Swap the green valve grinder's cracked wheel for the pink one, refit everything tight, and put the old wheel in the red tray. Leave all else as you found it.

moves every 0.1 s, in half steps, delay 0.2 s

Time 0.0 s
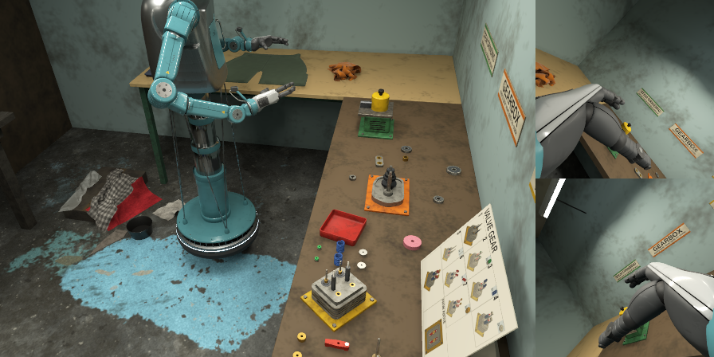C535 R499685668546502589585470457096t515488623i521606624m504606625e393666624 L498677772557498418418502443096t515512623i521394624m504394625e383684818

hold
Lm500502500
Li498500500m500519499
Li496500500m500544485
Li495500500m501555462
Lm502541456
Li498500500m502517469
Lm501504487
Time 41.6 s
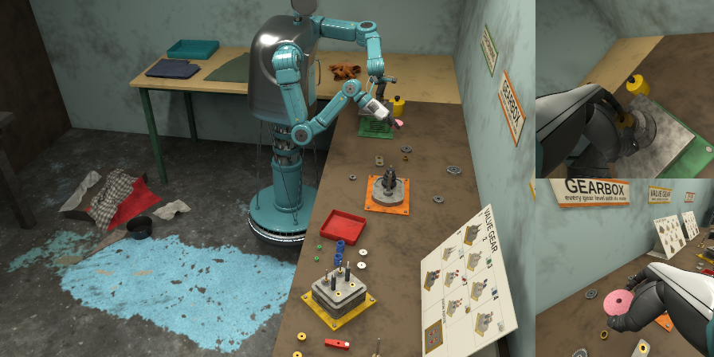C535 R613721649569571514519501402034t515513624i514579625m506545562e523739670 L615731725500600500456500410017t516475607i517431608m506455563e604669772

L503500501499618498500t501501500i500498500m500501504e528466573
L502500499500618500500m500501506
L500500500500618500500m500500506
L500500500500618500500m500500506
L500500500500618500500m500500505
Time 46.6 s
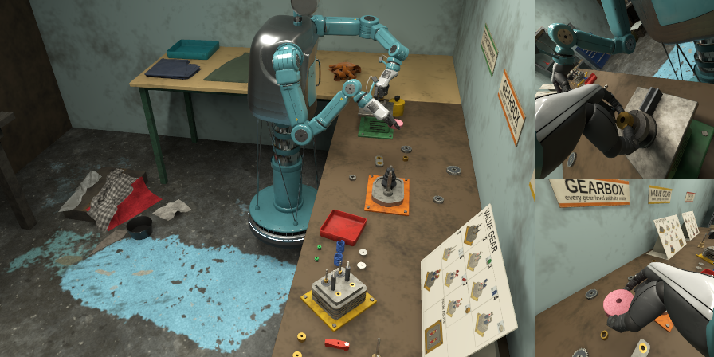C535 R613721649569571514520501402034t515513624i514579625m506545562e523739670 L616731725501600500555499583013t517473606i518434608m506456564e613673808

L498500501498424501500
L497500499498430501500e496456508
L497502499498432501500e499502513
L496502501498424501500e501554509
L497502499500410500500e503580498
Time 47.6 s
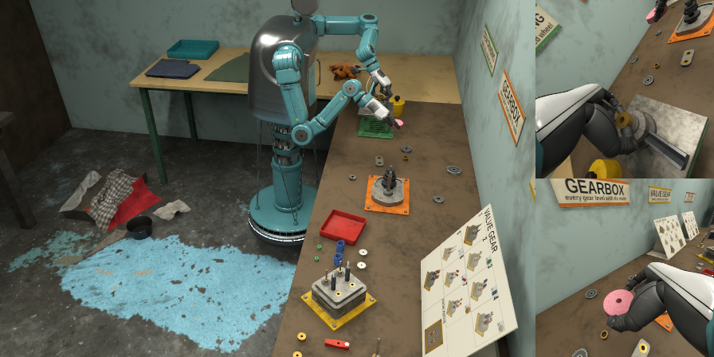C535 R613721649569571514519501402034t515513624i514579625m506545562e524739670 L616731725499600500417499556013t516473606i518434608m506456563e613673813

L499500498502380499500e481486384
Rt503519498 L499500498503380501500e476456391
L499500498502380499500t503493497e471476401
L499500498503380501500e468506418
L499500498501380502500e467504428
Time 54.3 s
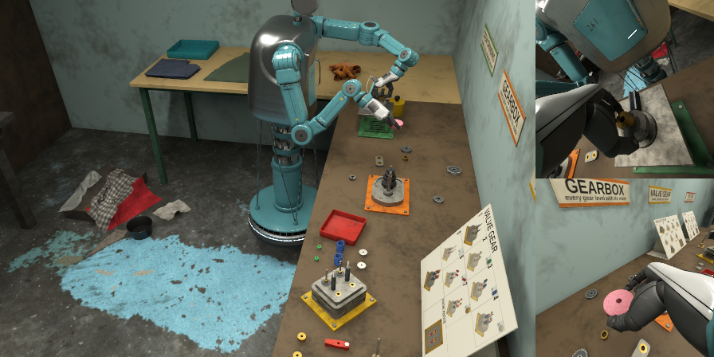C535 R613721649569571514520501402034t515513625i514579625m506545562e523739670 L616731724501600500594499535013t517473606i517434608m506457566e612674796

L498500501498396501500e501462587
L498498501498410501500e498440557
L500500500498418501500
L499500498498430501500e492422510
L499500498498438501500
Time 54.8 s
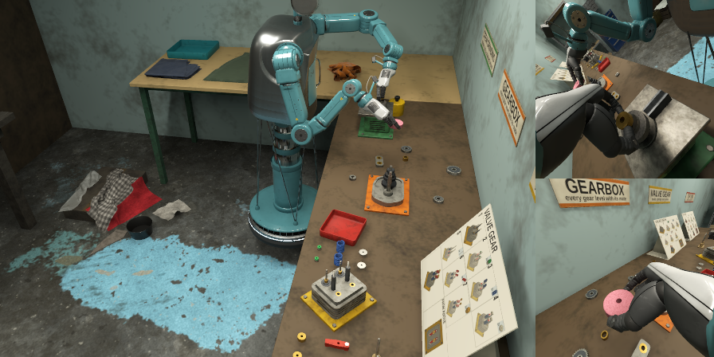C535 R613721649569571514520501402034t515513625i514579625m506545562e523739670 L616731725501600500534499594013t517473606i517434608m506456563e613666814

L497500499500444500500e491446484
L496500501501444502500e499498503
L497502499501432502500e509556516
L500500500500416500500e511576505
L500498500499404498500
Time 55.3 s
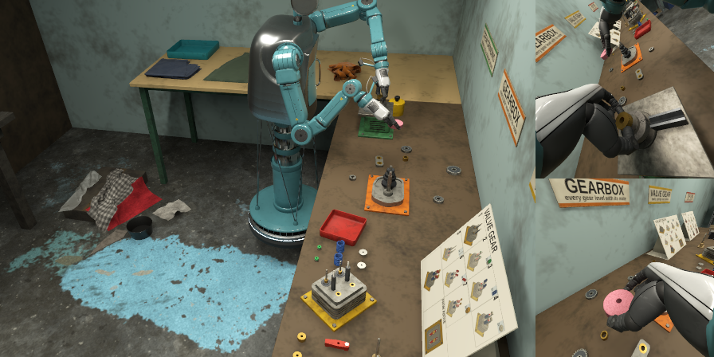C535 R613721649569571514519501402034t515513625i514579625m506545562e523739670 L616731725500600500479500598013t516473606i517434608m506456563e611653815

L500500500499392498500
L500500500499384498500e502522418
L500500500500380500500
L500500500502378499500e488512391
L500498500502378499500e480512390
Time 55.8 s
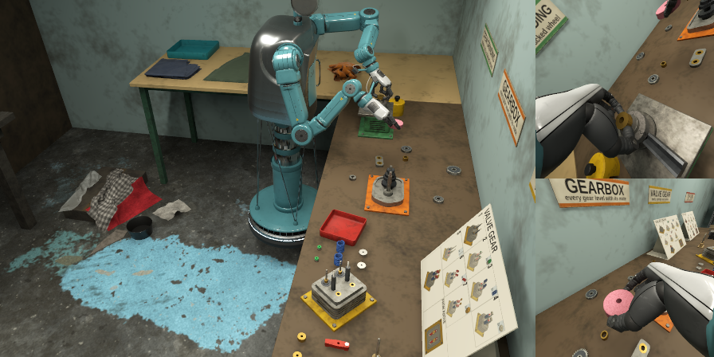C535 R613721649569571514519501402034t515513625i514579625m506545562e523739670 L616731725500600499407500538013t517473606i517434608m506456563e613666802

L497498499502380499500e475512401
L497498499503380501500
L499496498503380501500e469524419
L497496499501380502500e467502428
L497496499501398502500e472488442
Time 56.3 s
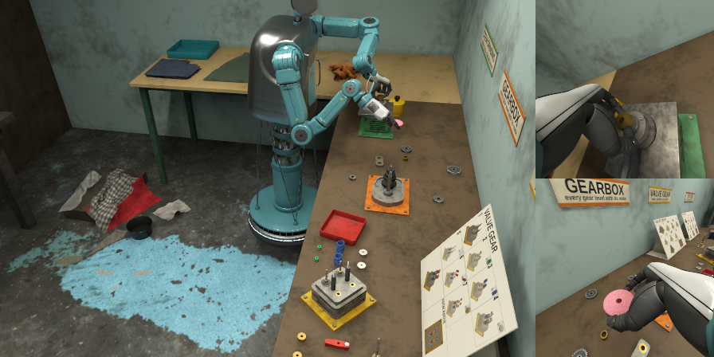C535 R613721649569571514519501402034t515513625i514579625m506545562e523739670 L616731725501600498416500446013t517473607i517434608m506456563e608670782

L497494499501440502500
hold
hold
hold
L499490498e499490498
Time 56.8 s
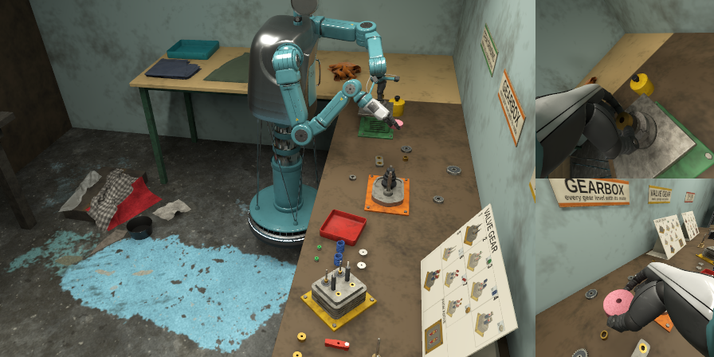C535 R613721649569571514519501402034t515513625i514579625m506545562e523739670 L616730725501600499469499405013t517473607i517434608m506456563e603669771

L497482502500502500500e501478502
L489484515500518500500
L479494529500536500500
L471498542501552502500
L465500548500562500500e521462556
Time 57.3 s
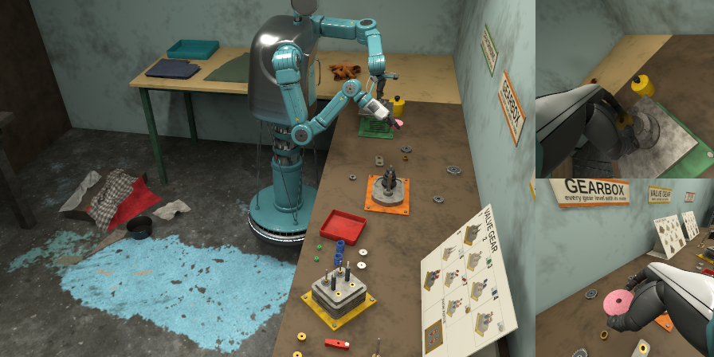C535 R613721649569571514519501402034t515513625i514579625m506545562e523739670 L614728726501600499465500406013t518473607i517434608m506456563e604666772

L463508552502572499500e517450556
L465518548503576501500e514460556
L475534534501574502500
L485548517501570502500e513516540
Rt502519497 L493552507501558502500e510528529
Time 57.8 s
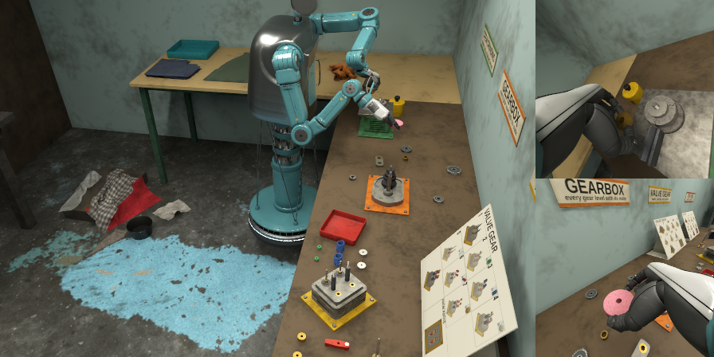C535 R613721649569571514520501402034t515513625i514579625m506545562e523739670 L606729738501600500419501441013t518473607i517434608m506456563e609658786

L498546501501542502500
L500534500500522500500
L499524498
L500512500
hold
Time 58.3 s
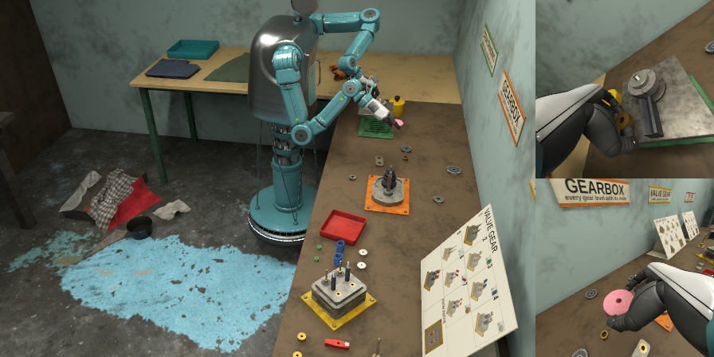C535 R613721649569571514519501402034t516513624i514579625m506545562e523739670 L604741740500600500402500482013t518473607i517434608m506456563e611662793

hold
L500502500
hold
Lt500496499i501504499
L500500500500496500500t500500501i500501500
Lt500501500i500499500
L500502500500502500500t500502500i500499500
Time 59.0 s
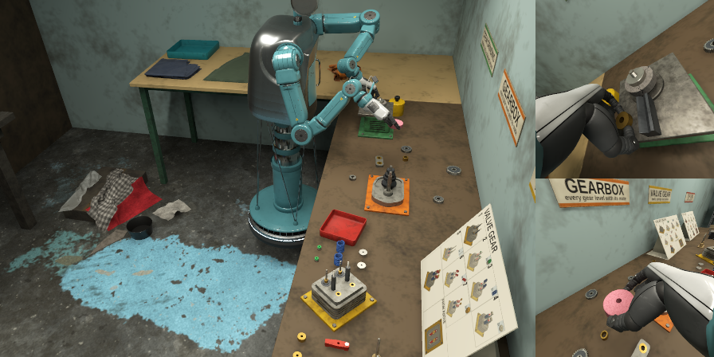C535 R613721649569571514519501402034t516513624i514579625m506545562e523739670 L604742740500600500402500482013t518473606i517434608m506456563e611663793

L500496500t500503500i500498500
L500484500t500503500i500498500
L500468500500502500500t499508500i499491499m500501504
L500458500500506500500t498507499m500501507
L505452497499512498500t499505500m500501507e496460512
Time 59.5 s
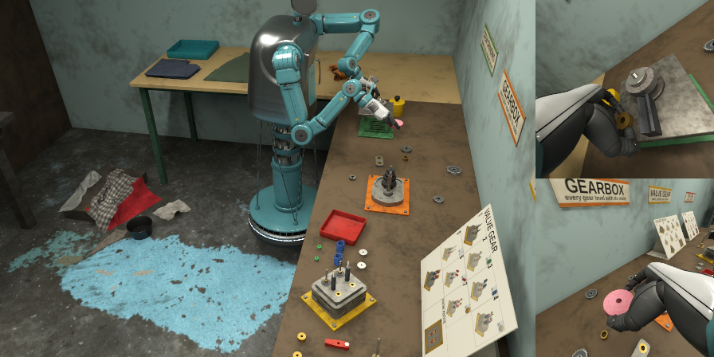C535 R613721649569571514519501402034t516513624i514579625m506545562e523739670 L604740740500600500402500482019t518477607i517431608m506456563e611661794

L509450489499524498500m500500506
L519460475501532497500m500499504
L530478460501534497500m500499503
L540492448501534497500
L542498444499534498500
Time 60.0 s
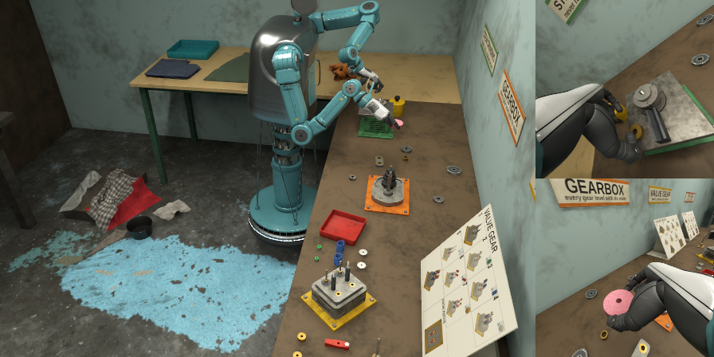C535 R613721649569571514519501402034t516513624i514579625m506545562e523739670 L606730738501600499400501498028t516483607i516423607m506457572e611654797

L536510453499530498500
L524526469499520498500
L513534484500510500500e501520487
L505532494e500514490
L499522498
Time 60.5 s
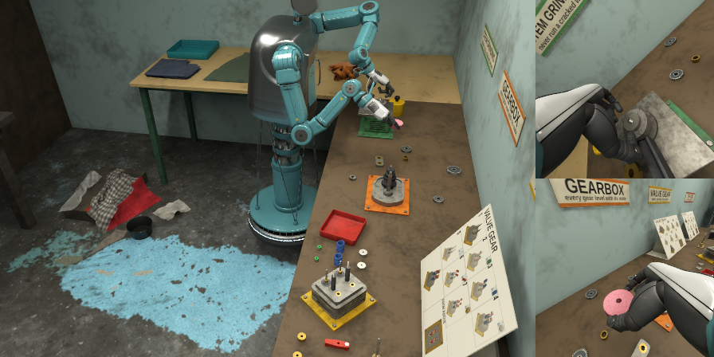C535 R613721649569571514519501402034t516513624i514579625m506545562e523739670 L615731726503600499403503524029t516483607i516423607m506456574e611655797

L498510501
hold
hold
Lt501495500i500505501
hold
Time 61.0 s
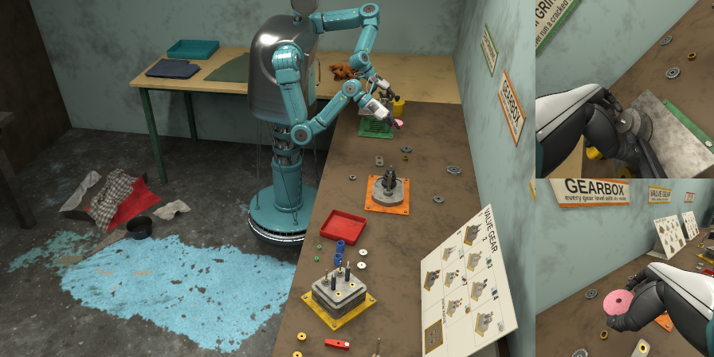C535 R613721649569571514519501402034t516513624i514579625m506545562e523739670 L616735725503600499403503526028t516483607i516423607m506456574e611657795

Lt501495500i501505500
Li501505500
Li501505500
Li500505500
Lt500501500i500501499
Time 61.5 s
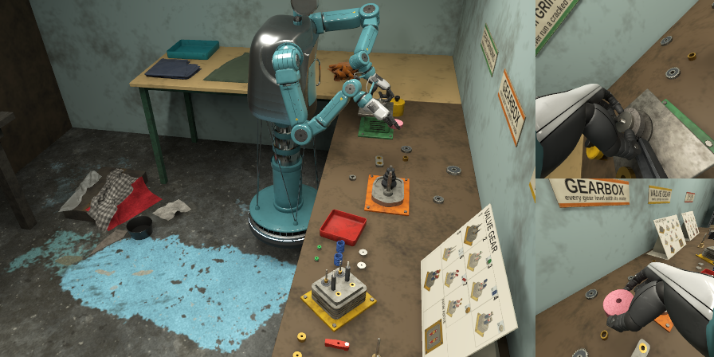C535 R613721649569571514519501402034t516513624i514579625m506545562e523739670 L616735725503600499403503526021t517478606i517429608m506456574e611657795

Lt500498499i500502498m500500498
Lt500496499i501504498m500500497
Lm500500497
L500500500t500496500i501506499m500500497
L500492500m500500497
L500484500t501496499m500500497
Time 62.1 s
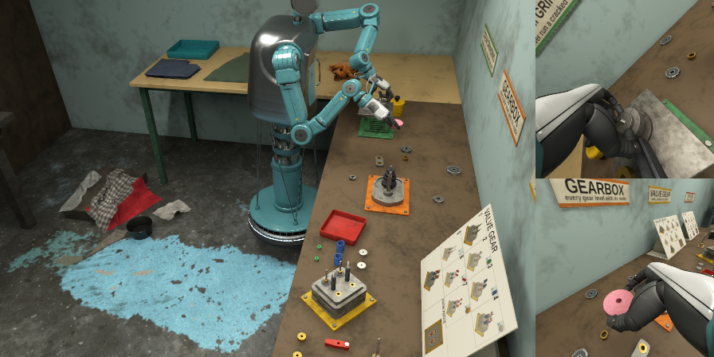C535 R613721649569571514519501402034t516513624i514579625m506545562e523739670 L616735725502600499403503526019t517477606i517431607m506456571e611657795

L500476500t500497499i500505499m500500497
L501472502t500499499i500503499m500500497
L501470502
L491476497500502500500t500498499i501504499
L476488490500508500500t500497499i501505498m500500499
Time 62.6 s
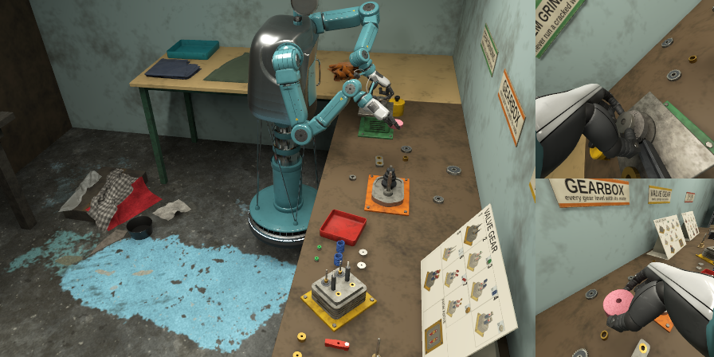C535 R613721649569571514519501402034t516513624i514579625m506545562e523739670 L616731725503600499403503526019t517477607i517431608m506456566e611655796

L461496483500514500500m500499498
L451498478500518500500t500496499i501506498e494490477
L443504474500522500500t500495498
L437512473500526500500m500500499
L448530478500528500500
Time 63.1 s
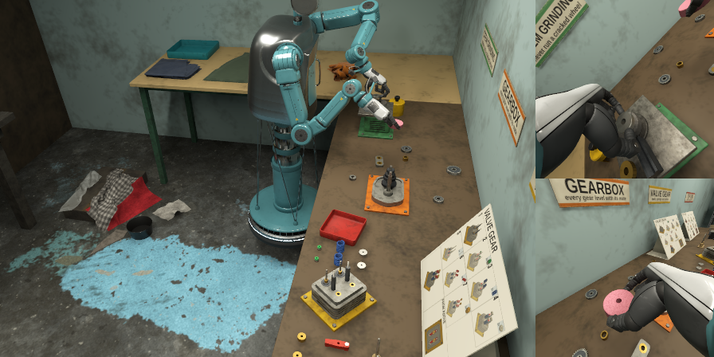C535 R613721649569571514519501402034t516513624i514579625m506545562e523739670 L609728722503600499406503534019t517477607i517431608m506455564e610652794

L470546489500526500500
L489554495500520500500
L499550498498514501500
L500540500498510501500e507538510
L501530502500504500500e506538508
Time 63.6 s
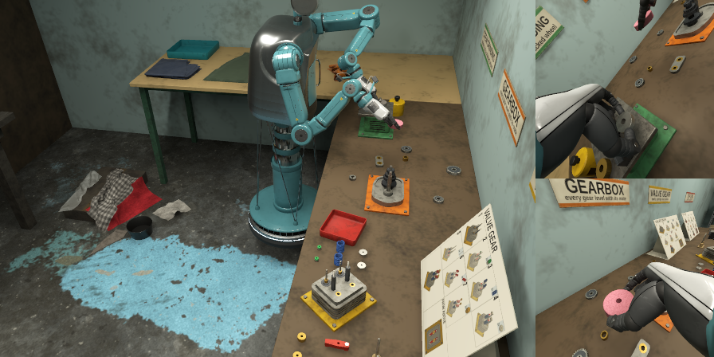C535 R613721649569571514519501402034t516513624i514579625m506545562e523739670 L599736717503600499416503554019t517477607i517431608m507455563e610658789

L501518502e502528503
L500508500
hold
hold
hold
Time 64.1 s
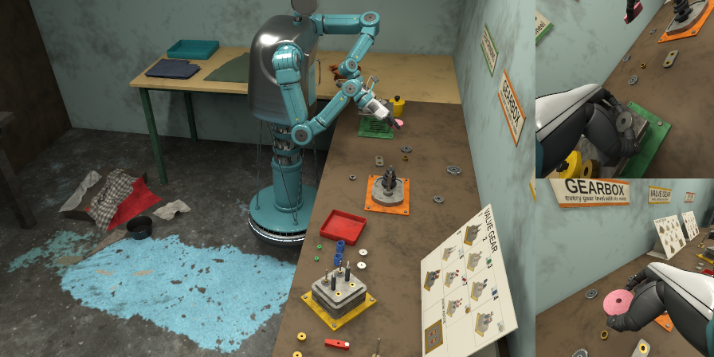C535 R613721649569571514519501402034t516513624i514579625m506545562e523739670 L599743717502600498418503557019t517477606i517431608m507455563e611665790

L500502500500498500500t500498499i501504499
L500502500500496500500t500500501i500501500
L500502500500498500500t500501500i500499500
L500500500500502500500t500502500i500498500
L500490500t500503500i500498500
L498478501t499504500i499497500
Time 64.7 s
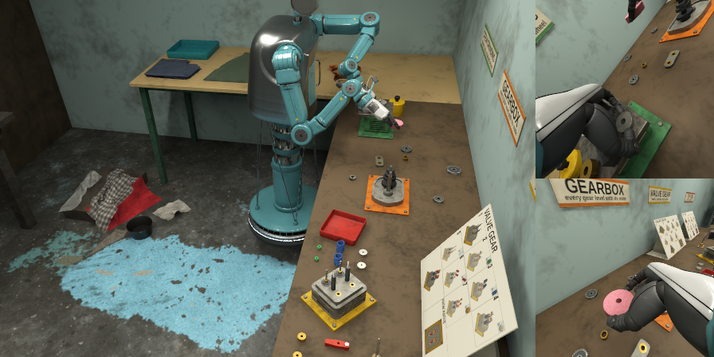C535 R613721649569571514519501402034t516513624i514579625m506545562e523739670 L599743717502600498417503556020t517477607i517430608m507455563e611665790

L499460503491490501500t499505500i499494499m500501504
L502448503481478501500t499503500i499495499m500502507
L510442510472466502500m500502507e505490528
L517442517465456502500m500500506e505496533
L522456521459450504500m500499504e507516539
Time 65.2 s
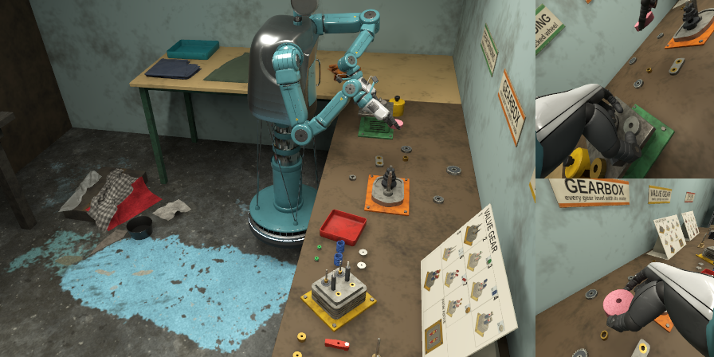C535 R613721649569571514519501402034t516513624i514579625m506545562e523739670 L599736718502600492414506550028t516483607i516424608m507456567e611663793

L525476522456446503500m500499503e506534530
L526490523455446505500i500501500e504546527
L527496525455446505500e501548519
L530498526456444503500m500500501e500554517
L533500526456444503500
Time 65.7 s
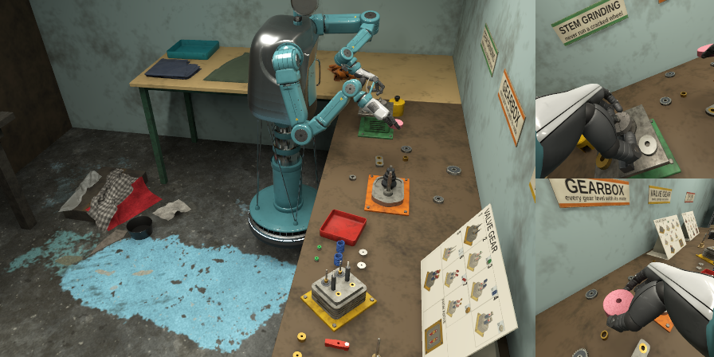C535 R613721649569571514520501402034t516513624i514579625m506545562e523739670 L605726722510591459401513505028t516483607i516423607m506456573e613668802

L530502523459448504500e490582521
L526502521463456503500e483594521
L517502515477472501500e486566515
Le493526505
hold
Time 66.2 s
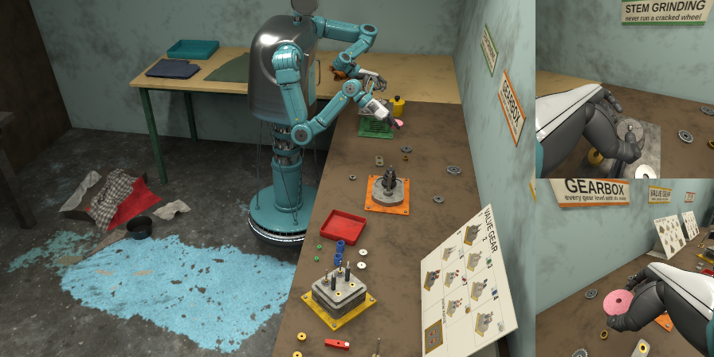C535 R613721649569571514519501402034t516513624i514579625m506545562e523739670 L613725727532572438410502456028t516483607i516424607m506456574e611686807

hold
hold
Lt501500501i500499502
Lt502504508i499493510
Lt502513515i498482516
Lt501523515i499477513
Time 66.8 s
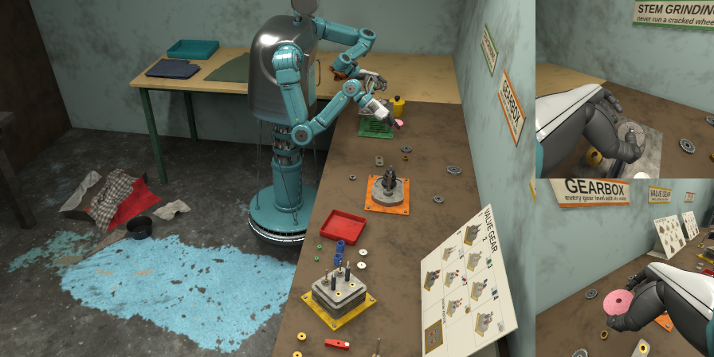C535 R613721649569571514519501402034t516513624i514579625m506545562e524739670 L614725728535569437412500452029t516483607i516423609m506456574e610689808

Lt499524508i501483506
Lt500516501i501490500
Lt498507499
Rt500519497
hold
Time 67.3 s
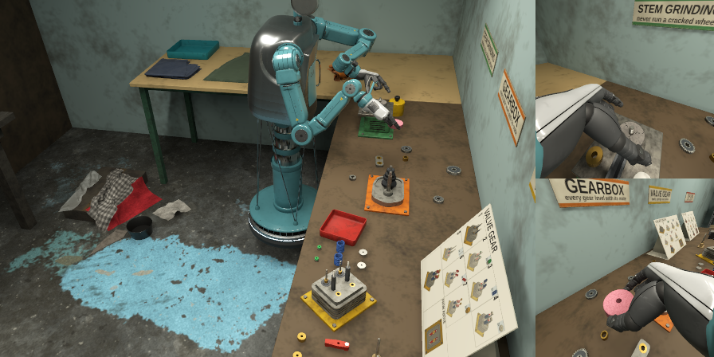C535 R613721649569571514519501402034t516513624i514579625m506545562e524739670 L614725728535569437412500452069t517510623i515396624m506456574e610689808

hold
hold
hold
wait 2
R493496522500486500500 L502510496t500490502i500511502
R488494542499472498500 L503520493t500484502e492522498
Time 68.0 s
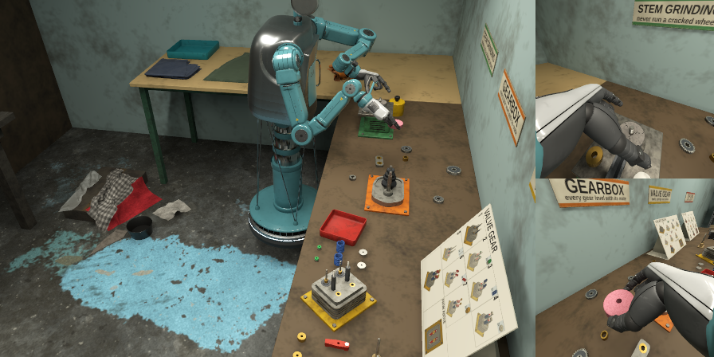C535 R613721649569571514519501402034t515513624i514579625m506545562e524739670 L614725728535569437412500452071t515512623i515395623m506456574e610689808

R484492555501466497500 L503526493t500489501i500509501e488532501
R484492555501464497500 L504528495i500506500e488532501
R486492551501466497500 L504528495500500500500t500497500i500505500e489528502
R488494542502472499500 L501528497t500495500i500505500m500500499e488528504
R492496527500482500500 L499522498t500498500i500502500m499500500e488526504
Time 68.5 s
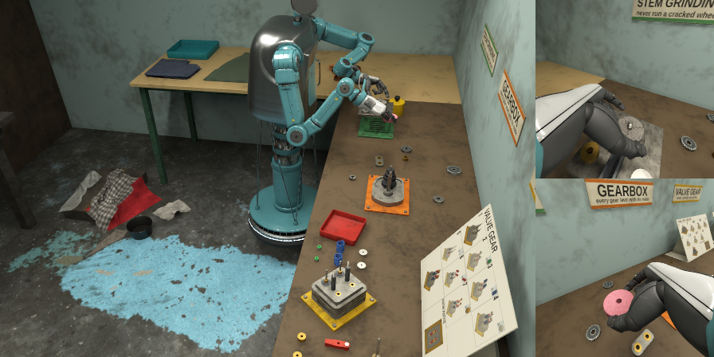C535 R610719661565570531543500410034t514513624i514579625m506545562e518740669 L615730726535569437412500452051t516498624i515408625m506456574e608695808

L500520500e489524505
hold
Rt503519497 L501504502
Lm501500500
hold
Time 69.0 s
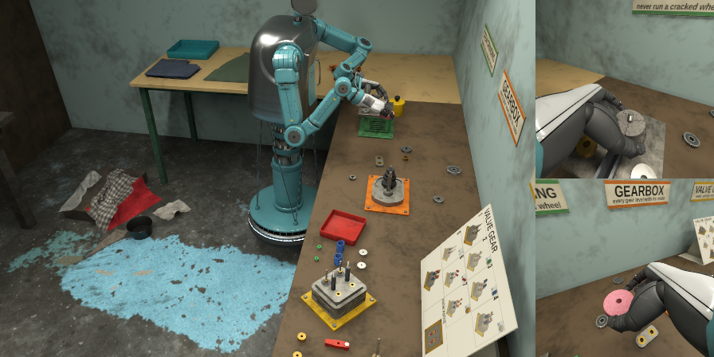C535 R609719666561570538553500415034t515513624i514579625m506545562e516739668 L615735726535569437412500452047t516496625i515411625m506456574e606701809

hold
Lt500496500i500506500
hold
Lt500496500i500506500
Lt500496500i500505500
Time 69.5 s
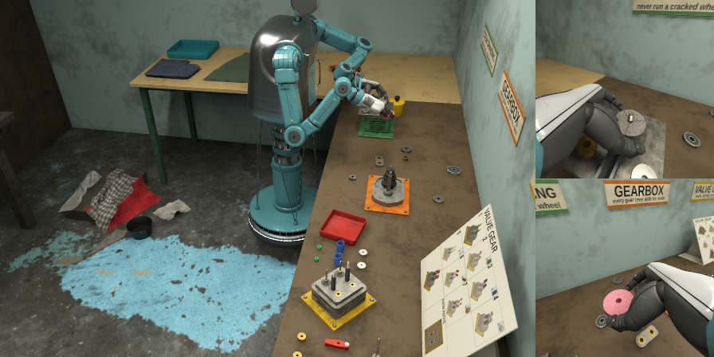C535 R609719666561570538553500415034t516513624i514579625m506545562e516739668 L615735726535569437412500452044t516494625i515414625m507456574e606701809

Li500505500
Lt500496500i500501500
Rt500519497 Lt500496500
Li500499500
Li500505500
Lt500491499i501513499m500500497
Lt501484498i502520497
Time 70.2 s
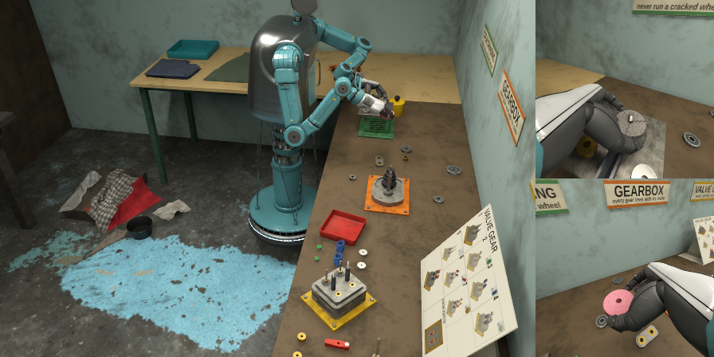C535 R609719666561570538553500415034t515513624i514579625m506545562e516739668 L615735726535569437412500452036t515488625i515417625m507456574e606700809

Lt501483498m500500497
L499494498t501481498i502520497m500500497
L499486498t501481497m500500497e499504498
L499474498m500500497e496510501
L499466498m500500497e497506499
L500460500
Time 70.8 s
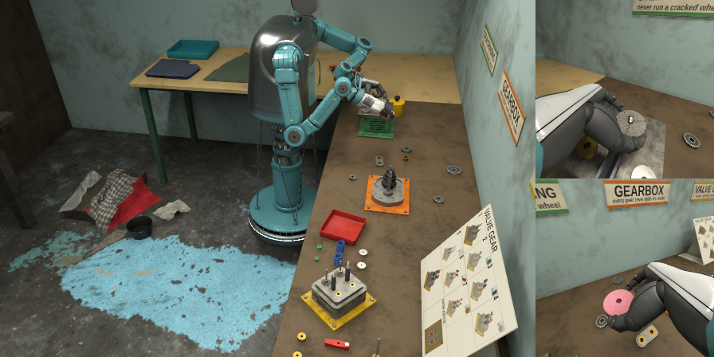C535 R609719666561570538553500415034t515513624i514579625m506545562e516740668 L615734726535569437412500452034t515487624i516420625m507456569e606701809

L500456500m500500497
L503454508500496500500
L509454520500492500500m500500497
L521464544500488500500e507480527
L536482573502484499500e503482561
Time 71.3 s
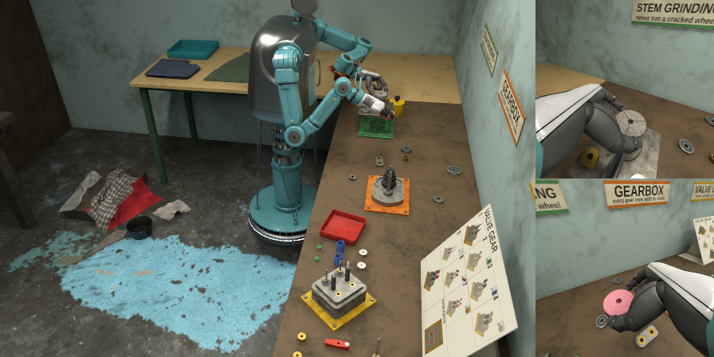C535 R609719666561570538553500415034t515513624i514579625m506545562e516740668 L615724727535569437413500451034t515487624i516420625m507456565e606699809

R501500512 L544496591503484501500i501520497m500499499e496486585
R503502532 L546500599501484502500e488486596
R506504554 L546502599500484500500e482482597
R508504572e514508534 L548502601500482500500e475480597
R510506588e516504523 L549500600500482500500e468478595
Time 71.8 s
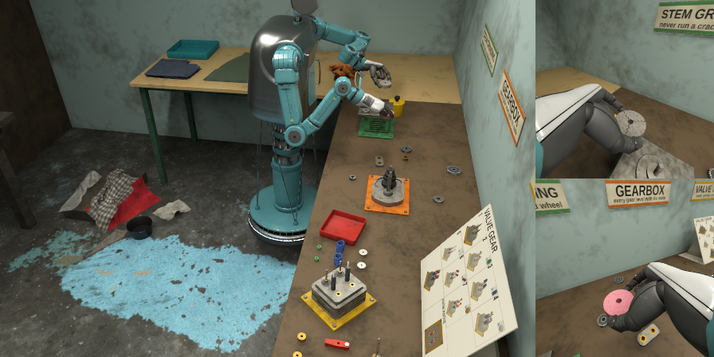C535 R609719669561570538553500415034t515513624i514579625m506545562e517740669 L624719745542570443420500441034t515487624i515420625m507455563e606695825

R510506600502500499500e522500511 L548500601500482500500e463476591
R511506607e533494499 L548502601503484501500e459474584
R510508610e542492505 L546502599503484501500e455472579
R511508607e549490515 L548502598500482500500e452470572
R511508604e545494537 L549500600500482500500e452470565
